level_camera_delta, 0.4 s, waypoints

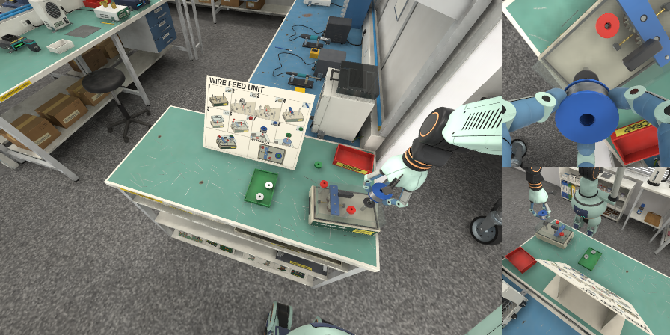R 381 528 285, 0 100 1, -17 -1 98, 43, tips 0 -29 146, 26 16 146, -25 14 146. Base. Camera 1525, 0 82 58, 100 0 0

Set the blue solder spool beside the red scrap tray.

R495488516500514500485t500513495i484491493m515492494
